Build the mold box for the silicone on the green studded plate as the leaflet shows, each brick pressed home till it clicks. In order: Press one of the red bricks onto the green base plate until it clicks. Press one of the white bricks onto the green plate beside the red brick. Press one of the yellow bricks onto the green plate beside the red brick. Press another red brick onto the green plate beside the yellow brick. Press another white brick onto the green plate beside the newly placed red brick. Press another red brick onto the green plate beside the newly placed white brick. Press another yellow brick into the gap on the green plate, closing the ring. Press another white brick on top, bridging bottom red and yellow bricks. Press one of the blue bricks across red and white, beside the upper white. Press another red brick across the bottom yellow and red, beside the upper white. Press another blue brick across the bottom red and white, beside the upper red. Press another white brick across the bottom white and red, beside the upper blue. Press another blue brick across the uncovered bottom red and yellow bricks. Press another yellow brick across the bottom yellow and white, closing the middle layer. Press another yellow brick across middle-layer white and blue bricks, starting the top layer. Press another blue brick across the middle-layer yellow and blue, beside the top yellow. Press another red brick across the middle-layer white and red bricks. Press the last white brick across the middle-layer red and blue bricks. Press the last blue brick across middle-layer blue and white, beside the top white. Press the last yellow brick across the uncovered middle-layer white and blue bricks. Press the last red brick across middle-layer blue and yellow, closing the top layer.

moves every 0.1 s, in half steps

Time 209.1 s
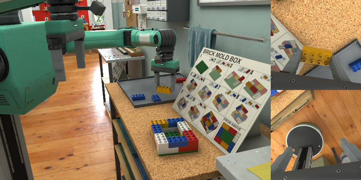C520 R459539396500600500481500402110e411502319 L530587491500600500420500560063e493541578

L519490400500540500500
L527490400498538500500
L527494400498538500500
L527496402498540500500
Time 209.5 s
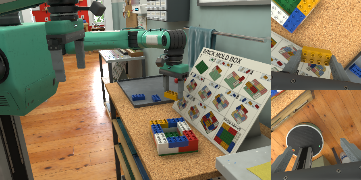C520 R459539396500600500481500402110e411502319 L536585469499600500440499580063e501540558

L523498407499540498500
L517500414499538498500
L510502426499538498500e509496424
L502504441500538498500e506492435
